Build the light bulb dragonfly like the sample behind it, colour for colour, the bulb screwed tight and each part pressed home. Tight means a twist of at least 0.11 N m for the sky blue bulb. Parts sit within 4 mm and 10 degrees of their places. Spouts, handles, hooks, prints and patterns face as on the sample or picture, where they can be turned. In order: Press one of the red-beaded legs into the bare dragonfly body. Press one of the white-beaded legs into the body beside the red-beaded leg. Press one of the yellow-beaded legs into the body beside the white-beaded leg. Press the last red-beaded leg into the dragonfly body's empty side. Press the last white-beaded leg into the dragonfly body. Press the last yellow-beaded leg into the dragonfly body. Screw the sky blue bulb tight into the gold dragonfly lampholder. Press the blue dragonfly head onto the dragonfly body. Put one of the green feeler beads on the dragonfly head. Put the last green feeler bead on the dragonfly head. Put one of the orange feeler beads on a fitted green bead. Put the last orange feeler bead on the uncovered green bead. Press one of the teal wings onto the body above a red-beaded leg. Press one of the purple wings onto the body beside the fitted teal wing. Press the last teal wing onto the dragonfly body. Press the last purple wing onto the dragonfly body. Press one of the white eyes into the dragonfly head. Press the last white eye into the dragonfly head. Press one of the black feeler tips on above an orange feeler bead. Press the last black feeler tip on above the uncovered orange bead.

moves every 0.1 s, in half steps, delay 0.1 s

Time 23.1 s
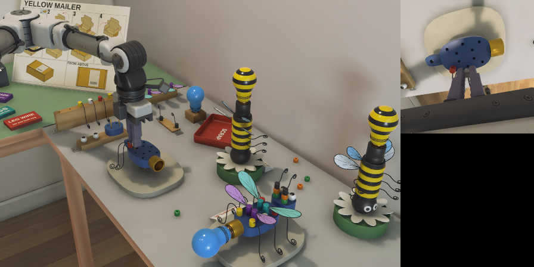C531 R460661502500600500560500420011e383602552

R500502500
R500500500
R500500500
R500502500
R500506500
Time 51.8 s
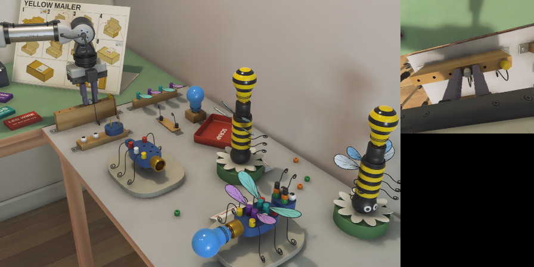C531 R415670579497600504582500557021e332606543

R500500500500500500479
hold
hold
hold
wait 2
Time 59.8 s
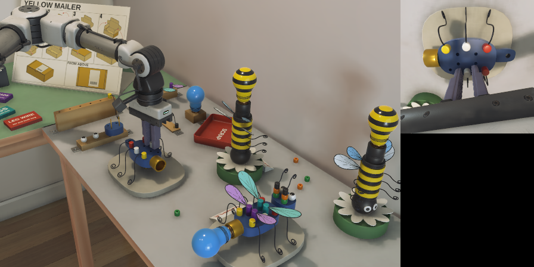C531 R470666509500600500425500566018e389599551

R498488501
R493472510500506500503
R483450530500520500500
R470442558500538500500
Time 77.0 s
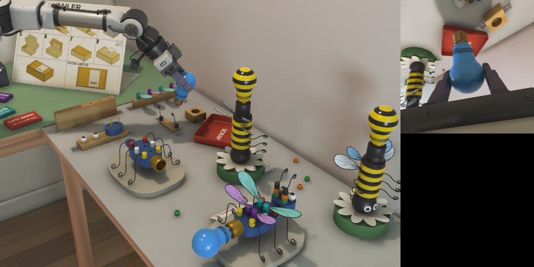C531 R492645550555584501499499600057e369589552

R478508378502544552500e582452491
R484506380507544552500e597454486
R487506382510542550500e611456477
R494504384515542550500e623460465
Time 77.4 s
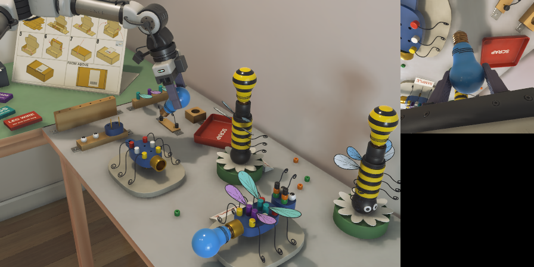C531 R488646525520598495529499596057e388579548

R500502387518542549500e633466453
R508502390521542545500e640488446
R514502394525542544500e643508438
R520518396528542542500e646516421
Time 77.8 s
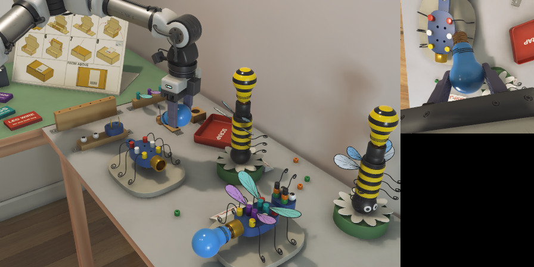C531 R489646502487599509556499583057e416576537

R525538398529540539500e643512400
R525560407529536533500e627518390
R524572423527532525500e605532398
R516560449518522516500e568534428
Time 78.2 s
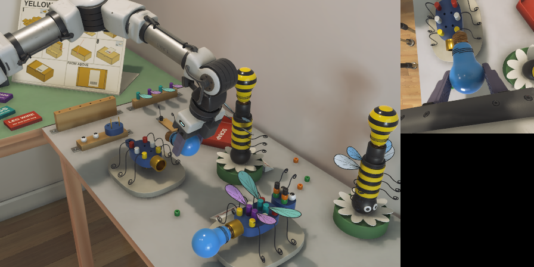C531 R494657483470588535576500565057e443581516

R510538473511512508500
R502516490
hold
R500500500
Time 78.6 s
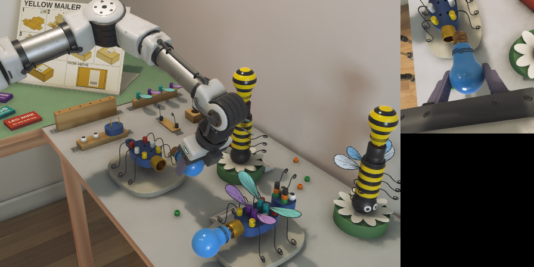C531 R495662479468585541579500561057e447584511

hold
hold
R497504499
R494510496
R486522493497500499500
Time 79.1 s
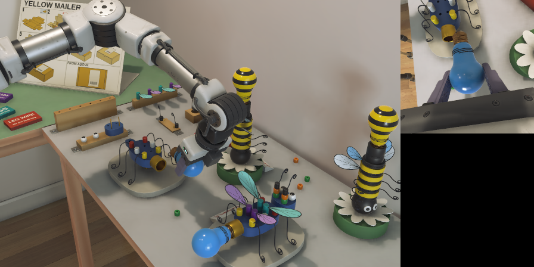C531 R495663479469586541579500561057e447584511

R480532490496500497500
R476536487496500495500
R476536487496498495500
R483526492
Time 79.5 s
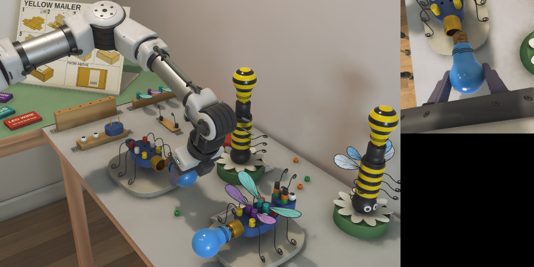C531 R490670477471588538579500561057e446588514

R491516495497500499500e499500503
R496506500
R495500503
hold
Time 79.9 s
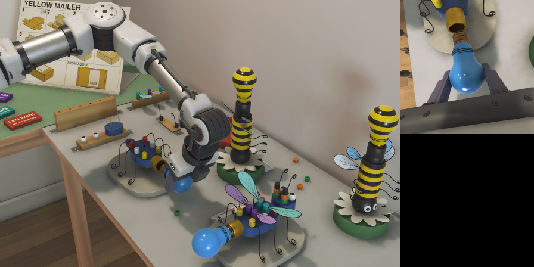C531 R488672476471588537579500561057e446588515

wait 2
R501500502
R499500503
R496500506
R494500507
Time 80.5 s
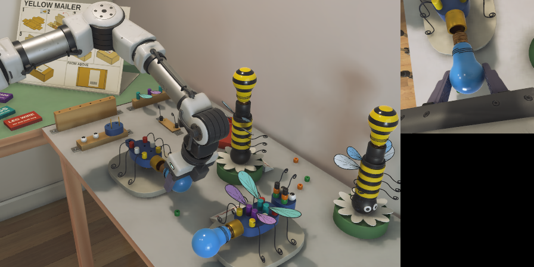C531 R488672477471588537579500561057e445588515

R493500508
R493500508
R492500511
R492498511
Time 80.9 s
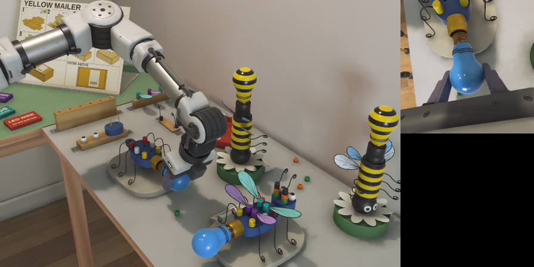C531 R487672479471588537579500561057e444587517

R495500509
R497500504
R500500500
R500498500
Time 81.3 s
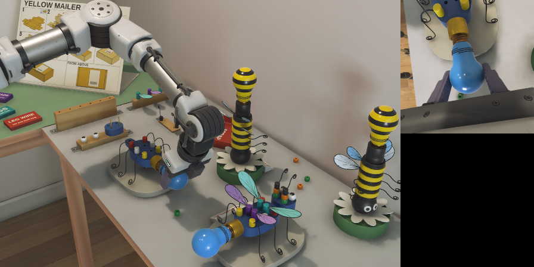C531 R486673480471588537579500561057e443587518

hold
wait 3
R500496500502500508500
R500494500501502517500
R499494498489502529500
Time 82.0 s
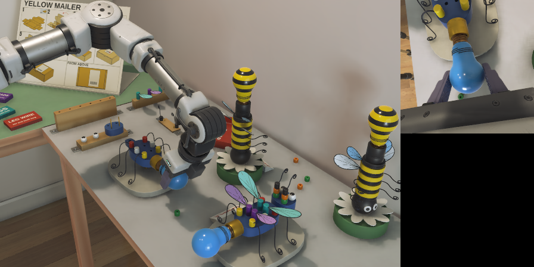C531 R486672480466586538579504561057e445589516

R498496496477502535500e512528492
R498496496469502539500e515518484
R498496496469502537500e516516482
R498496496478502528500
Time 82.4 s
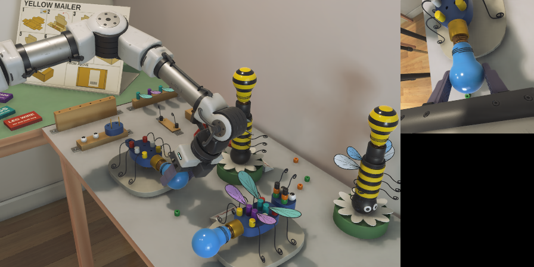C531 R485672479443579522573536557057e447594514

R499496498487502515512
R499498498494502507500
hold
hold
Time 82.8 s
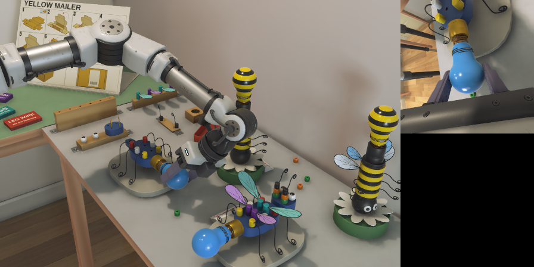C531 R485672479437576518570545555068e448596513

hold
hold
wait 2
R501500502505500491500
R502500504511500482500
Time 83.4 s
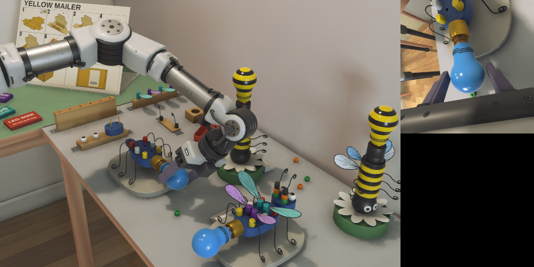C531 R485672479438576518571545554069e448595513

R504502503528500465500e489452505
R504504503543500447500
R506502504554500435500
R507498506554500431500e498432477
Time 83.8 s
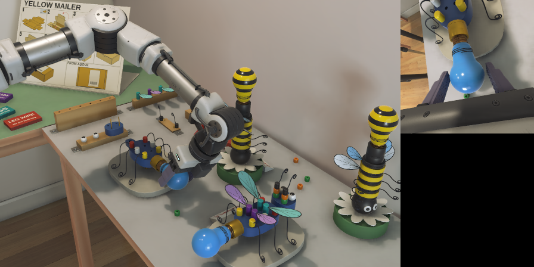C531 R486672480463585537579508560069e446584513

R505500506554500431500e509464472
R504498505556500430500e521490464
R506498504556500430500
R506494504556500430500
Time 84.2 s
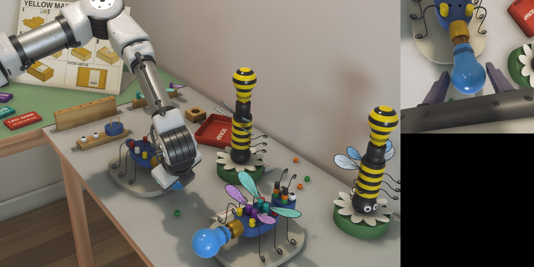C531 R487672481505572569568447551069e450579505

R504494505554498431500e547522412
R504494503550500437500e545530408
R503494501536500454500
R502496499520500473500
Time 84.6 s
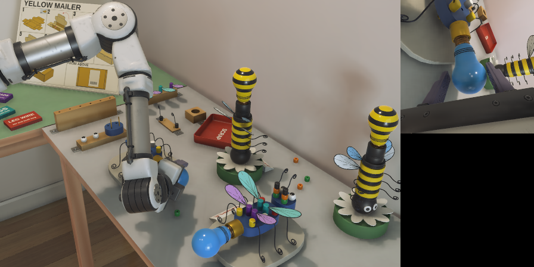C531 R488671481531534589532408524069e458585489

R500500500510498489500
R500500500503500496500
hold
hold
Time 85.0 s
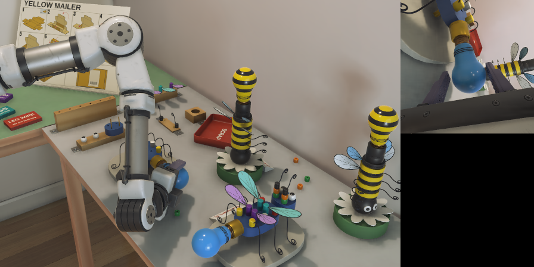C531 R488670481534526590524405518069e459587487

R500500500500500500487
hold
hold
hold
hold
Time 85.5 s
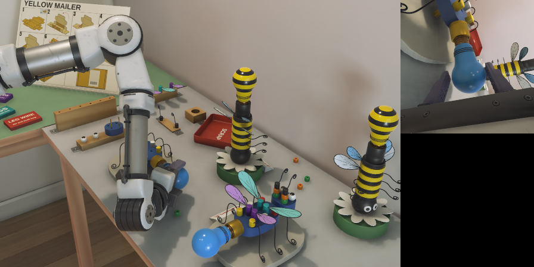C531 R488670481534526591524405518058e459587487

hold
R498504501499500503500
R500502500493500510500
R500502500484498518500
R500504500470498536500e477460541
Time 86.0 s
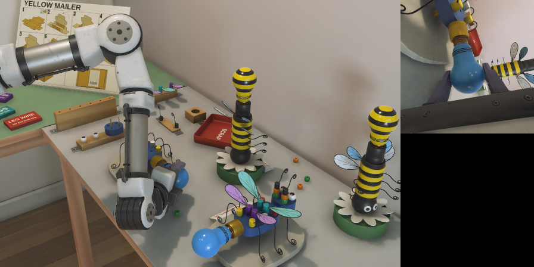C531 R488670481533530590528406521057e458585490

R498508496457500553500
R496508495449502566500e455458574
R495508494444502570500e454476577
R493508494443500571500e460498570
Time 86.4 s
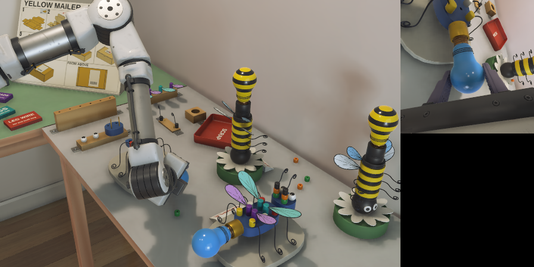C531 R487671481513564575560434546057e450577504

R493508494444500570500e471522560
R493506494444502570500e482544546
R494504496444500568500e494558534
R494502496445500567500
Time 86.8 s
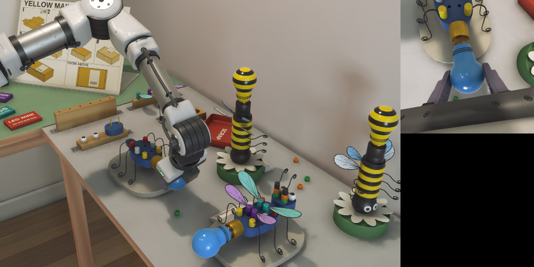C531 R486672480473585545579494560057e445584514

R495500498450502563500
R496500500464502546500e514552491
R498500501479502525511e511518486
R499500503492502511500
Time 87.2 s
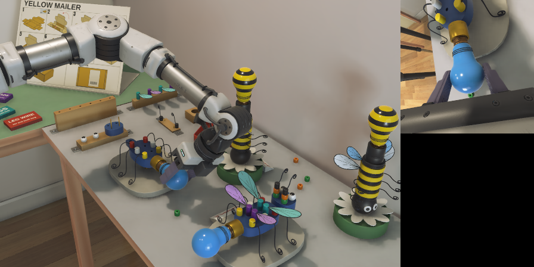C531 R485672479440578518572543555057e448595513

hold
hold
hold
hold
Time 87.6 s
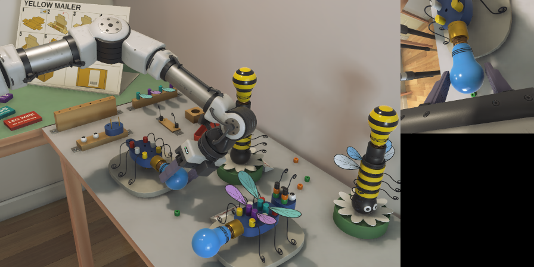C531 R485672479438576517571546554068e448595513

hold
hold
R501500497509500491500
R501502497518498478500
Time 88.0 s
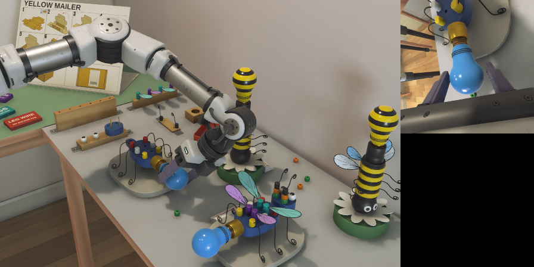C531 R485672480438577518571545554068e448594513

R504504500538498454500
R506504504555500433500e487418491
R507500506563500422500e493428481
R507498506566500419500e506456471
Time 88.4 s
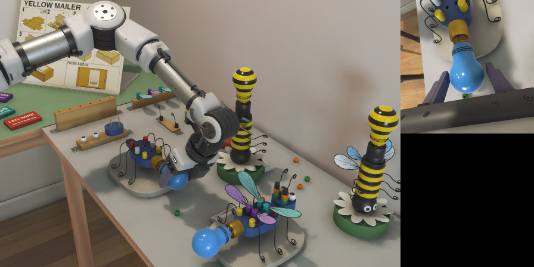C531 R486672480469585543580498561068e446581512

R509496505565500417500e525476449
R509494505567500416500e541490423
R510490507565500417500e553514409
R507490506561500423500e553538405
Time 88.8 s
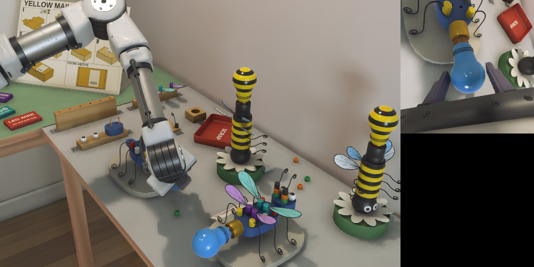C531 R487671481516560578557430543068e453579498

R505492502545500441500e539534418
R503494501527500463488e523524445
R501494502512500483500
hold
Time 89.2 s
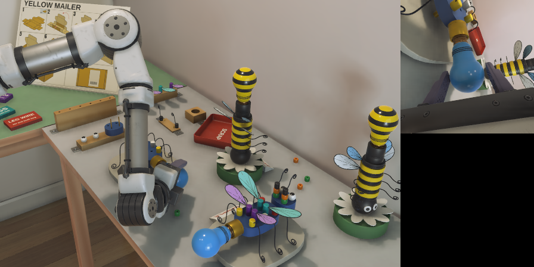C531 R488669481534527590525405519068e459584486

hold
hold
hold
hold
R500500500494498507500
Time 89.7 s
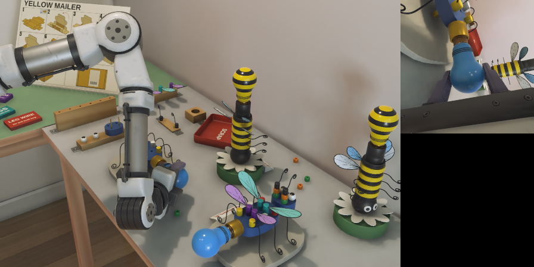C531 R488670481534527590525405519057e459584485

R500500500488498517500
R497504499472500535500
R496508495457500553500
R493508494448500564500e454480595
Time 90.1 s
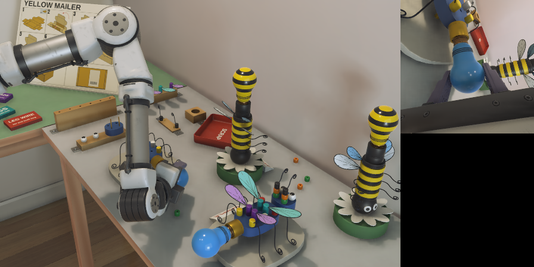C531 R488670481526544586541415531058e454579495

R493508494444500568500
R493508494444500570500
R493506494444500570500
R491504495444500570500e484532541
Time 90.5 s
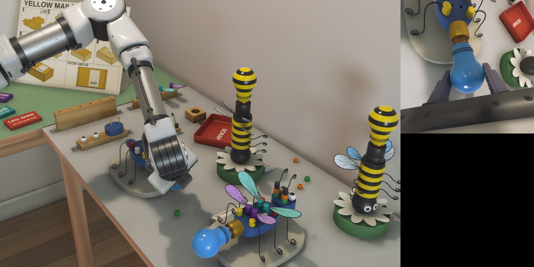C531 R487672480494579561573462556057e446581511

R492502497444500570500e495540522
R494500496445502567500
R495498498449502561500e512566501
R496498500464502546500
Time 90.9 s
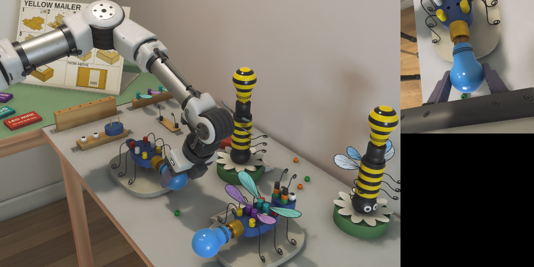C531 R485672479452583528577525559058e446592514

R496498502480502527511e512520488
hold
R499500503499502503500
hold
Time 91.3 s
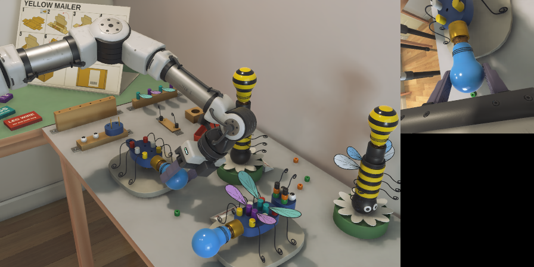C531 R485672479438576517571546554068e448595513

hold
hold
hold
R502500499508500489500
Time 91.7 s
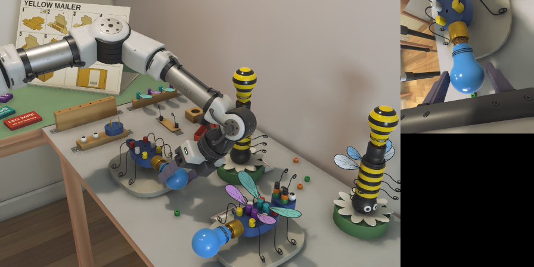C531 R485672479438576518571546554069e448595513

R502502499518500476500
R503502501536500454500e486438502
R506504504553498433500
R507502506563498422500e492430484
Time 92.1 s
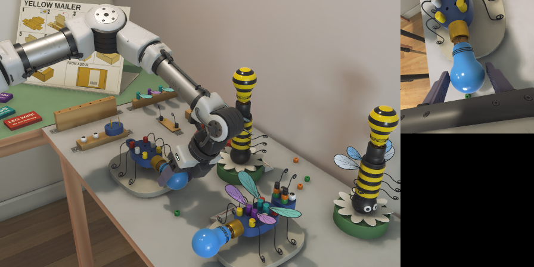C531 R485672480463585537579508561069e446584513

R509498505565500417500e508456470
R509496505567500416500
R509494505567500416500
R510490507565500417500
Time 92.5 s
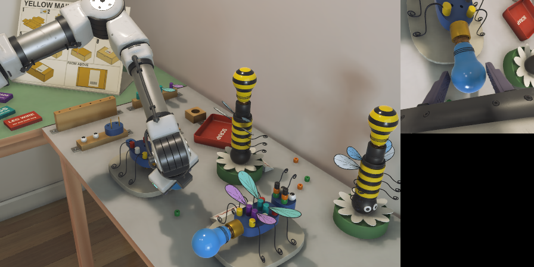C531 R487671481511566574562437547069e450578503

R509490505561500423500e553536405
R505492502545500441500e542532414
R503492501527500463488e526520442
R501496502512500483500e510510473
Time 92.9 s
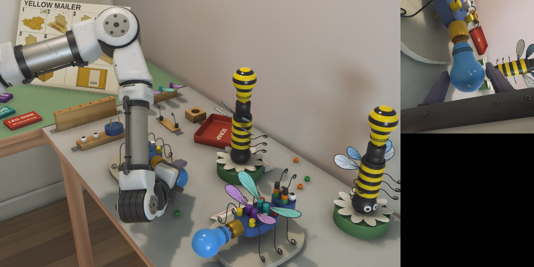C531 R488669481533529590526406520069e458584486

hold
R500500500
R500498500499498503497
R500498500496498506500
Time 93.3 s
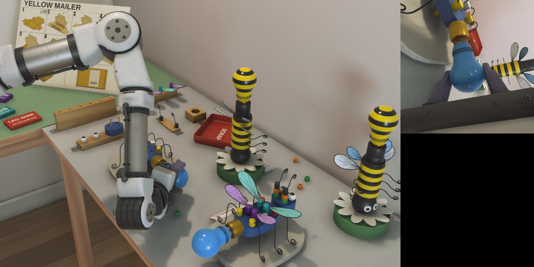C531 R488670481533527590525405519057e459584485

R500500500488500517500
R497504499472500535496
R494508496457500553509
R493508494448500564500e454482595
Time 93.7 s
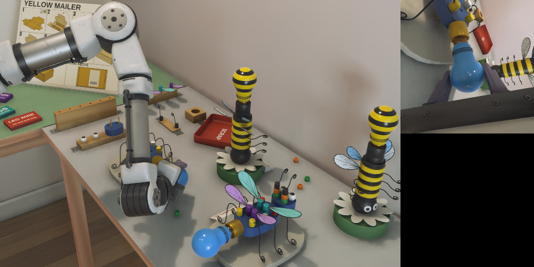C531 R488670481524549584546418535057e454579495

R493508494444500568500
R493508494443500571500
R491506495443500571500
R491504495444500570500e483538543
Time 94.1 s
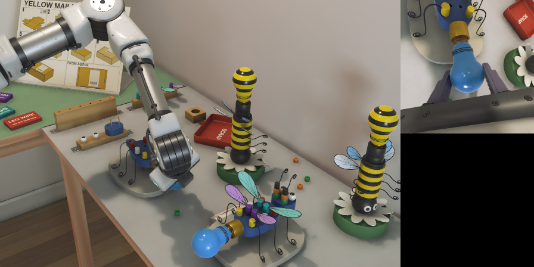C531 R486672480489581557576470558057e446581512

R492502497444500568500e495540522
R492500497447500567500
R495498498451500560500e515564500
R496498500464502546500
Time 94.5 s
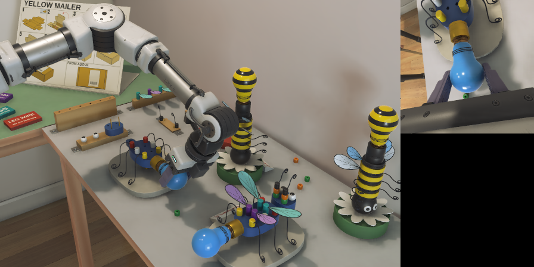C531 R485672479448582525575531558057e446592515

R496498502480502527511e512520488
R498500501493502512500
hold
hold
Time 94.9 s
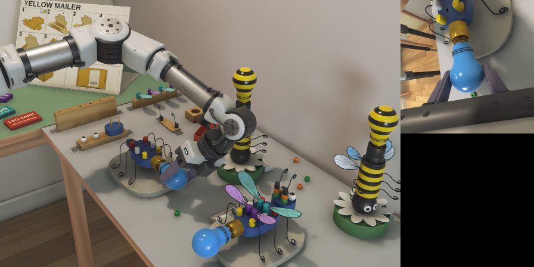C531 R485672479437576517570546554068e448595513

hold
hold
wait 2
R500500500507500490500
R500500500518500476500
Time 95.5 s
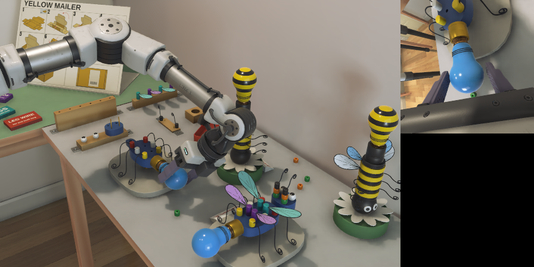C531 R485672479438576518571545555068e448594513

R502502504538500454500e485434505
R504504505555500433500
R507500506562500420500e492430484
R509498505565500417500e506458471
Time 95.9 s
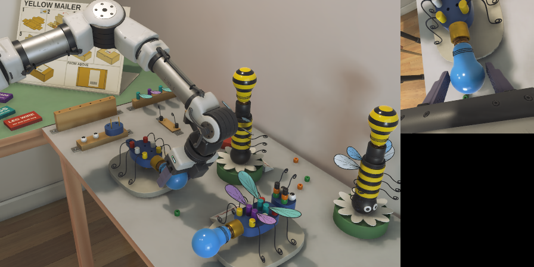C531 R485672480470585543580498561068e445581512

R510496507565500417500e524476447
R509494505565500417500e541492423
R509490505566500419500e552516407
R508488503561500423500e554538404
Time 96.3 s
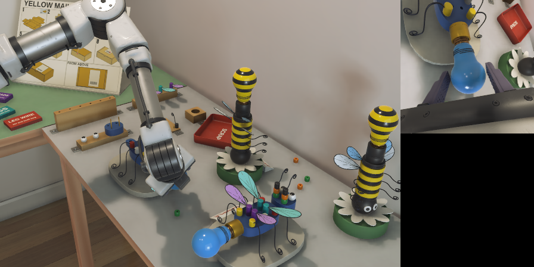C531 R487671481517561578557430543068e453579498

R505492502545500441500e542534419
R503494501527500463488e525522444
R501498502512500483500
hold
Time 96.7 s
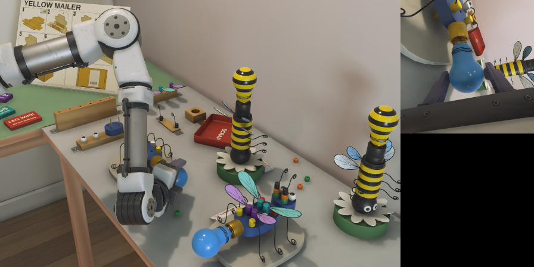C531 R488669481534527590525405519068e459584486

hold
hold
hold
hold
R498498501494498507500
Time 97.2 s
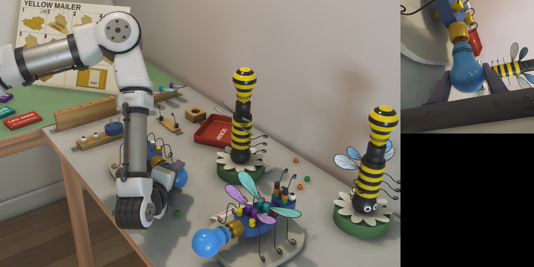C531 R488670481534526590525405519057e459585486

R497500499488498517500
R496504497472500535500
R496508495457500553500
R494508496448500564500e452480595
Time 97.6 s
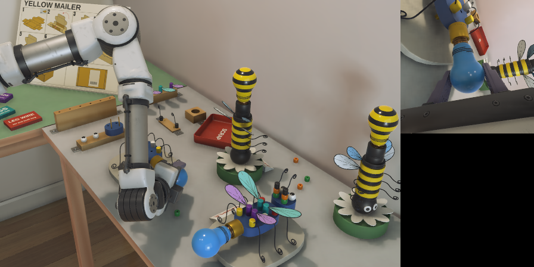C531 R488670481527544585541414531058e454579495

R493508494446500569500
R493506494444500570500
R493506494443500571500
R492504497443500571500e482538546
